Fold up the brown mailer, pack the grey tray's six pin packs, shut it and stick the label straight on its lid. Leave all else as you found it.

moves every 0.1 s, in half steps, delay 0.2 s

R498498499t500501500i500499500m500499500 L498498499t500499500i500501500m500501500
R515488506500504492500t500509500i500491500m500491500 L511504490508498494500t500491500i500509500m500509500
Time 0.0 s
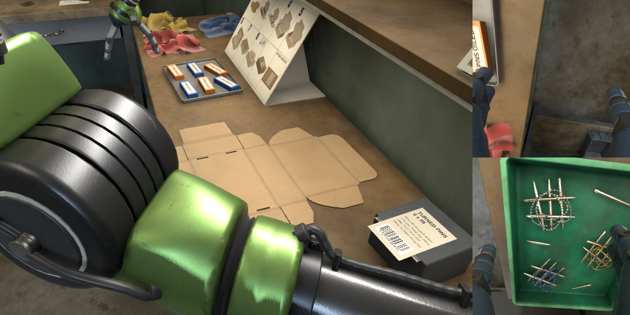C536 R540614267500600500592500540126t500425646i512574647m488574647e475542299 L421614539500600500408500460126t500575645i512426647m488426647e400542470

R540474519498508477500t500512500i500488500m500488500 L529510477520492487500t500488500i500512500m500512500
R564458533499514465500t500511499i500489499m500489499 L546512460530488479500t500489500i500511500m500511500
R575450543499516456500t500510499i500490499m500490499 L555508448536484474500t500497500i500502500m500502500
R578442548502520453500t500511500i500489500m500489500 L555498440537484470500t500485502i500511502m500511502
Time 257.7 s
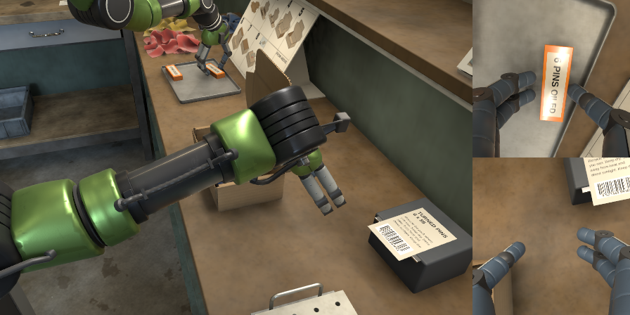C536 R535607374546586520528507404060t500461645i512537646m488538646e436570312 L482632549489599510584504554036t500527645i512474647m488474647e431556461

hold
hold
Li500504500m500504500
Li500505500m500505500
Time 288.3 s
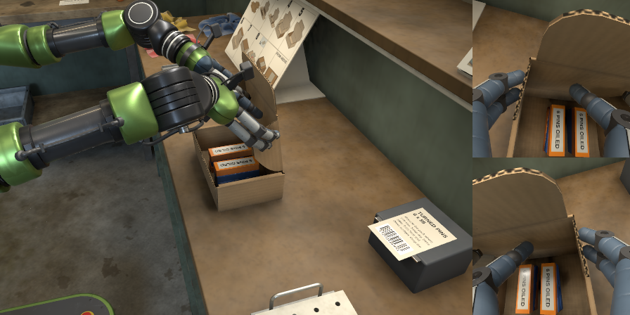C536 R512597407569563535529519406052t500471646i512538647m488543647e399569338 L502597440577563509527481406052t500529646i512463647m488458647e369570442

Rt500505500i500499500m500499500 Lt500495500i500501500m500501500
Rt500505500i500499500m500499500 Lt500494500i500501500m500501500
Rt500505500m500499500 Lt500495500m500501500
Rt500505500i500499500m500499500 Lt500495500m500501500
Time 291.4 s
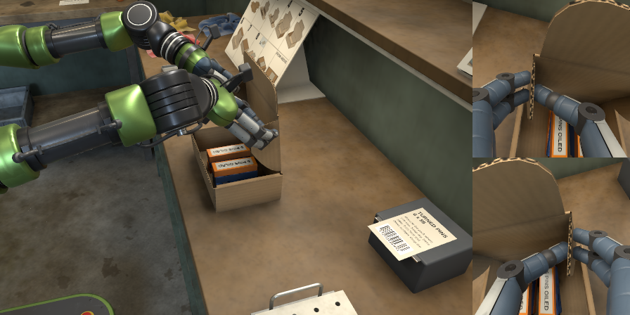C536 R512597406571561534529519406000t500513636i512530646m488530645e397569338 L502597440578561510527482405000t500486636i512471646m488469646e367570441

R469514494511498466500 L471516486509502465500
R470516494511498466500 L471516486509502465500
R470518494511498466500 L473520486507500465500
R472520497511498466500 L473520486507500465500
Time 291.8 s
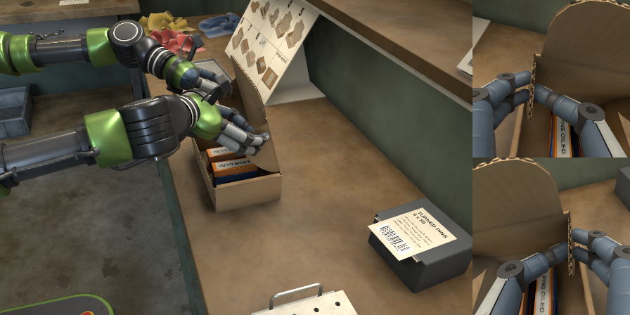C536 R508599404580547536532518407000t500513636i512530646m488530645e389570334 L498599439587547513524483404000t500486636i512471646m488469646e359570440

R472520497511498466500 L474522489509502465500
R474522497511498466500 L474524489509502465500
R474522497511498466500 L476524489509502465500t500488490
R476524498509498465500 L478526490509502465500
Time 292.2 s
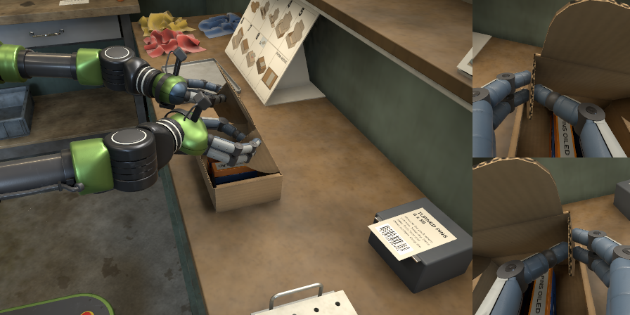C536 R504602403587530539535517408000t500513636i512530646m488530645e384570332 L494602438594530515521483404000t500486636i512471646m488469646e353570440

R478524498509498465500 L478526490509502465500
R480524499510498463500 L480528490509502465500
R482524499512498464500 L482528491507502465500
R485520500510500472500 L486522492506500470500
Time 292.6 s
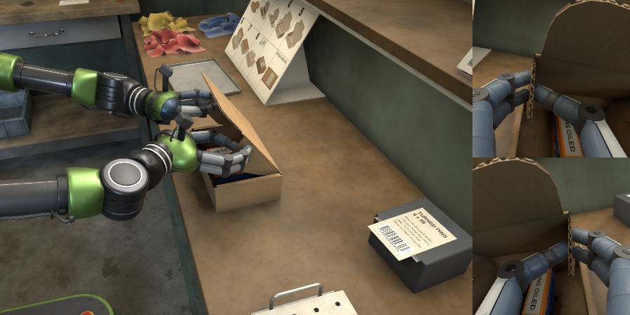C536 R500606402591512540538515409000t500513636i512530646m488530645e383570332 L490606437598512516518485403000t500486636i512471646m488469646e352570440

Rt500512491i500475492
R495502503503498490500
L497500495501502496500
hold
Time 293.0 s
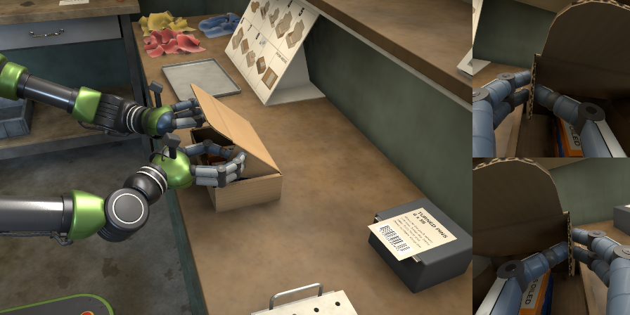C536 R498609401592496539539513409000t500513636i512529646m488530645e386570333 L488609436599496517516486402000t500486636i512471646m488469646e356570440

hold
R497496503501498498500t500511492i500477493
Rt500505496i500489497m500490498
Rt500499500i500501500m500500501
Rt500498500i500502500m500501500
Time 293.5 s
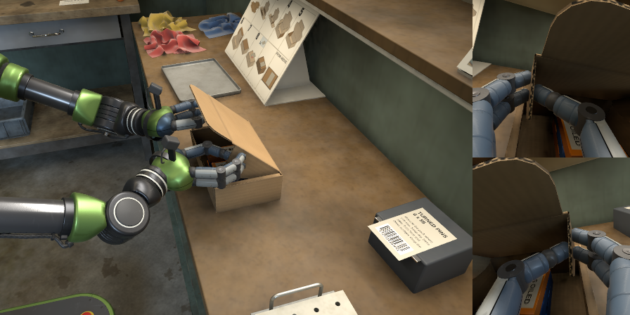C536 R498609401592495539540513409000t500513636i512529646m488530645e386570333 L488609437598494517516487402000t500486636i512471646m488469646e357570440

Rt500497500i500502500m500502500
Rt500496501i500502500m500503500
Rt500483505i500506500m500508500
Rt500468507i500510499m500512500
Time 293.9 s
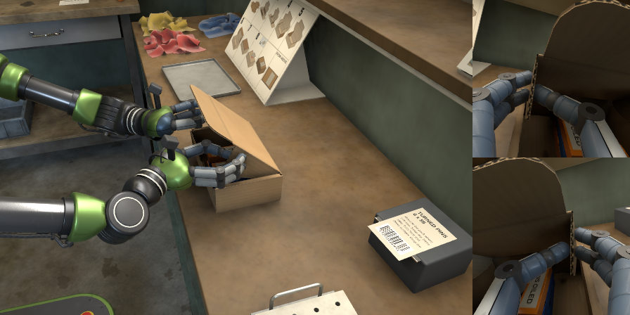C536 R498609402591494540540513409007t500511636i512534647m488534646e386570333 L488609437598494517516487402000t500486636i512472646m488469646e357570440

Rt500471506i500509499m500511500 Lt500487490i500522493m500522495
Rt500477504i500505500m500507500
Rt500487502i500498500m500499500
Rt500492501i500494500m500494500
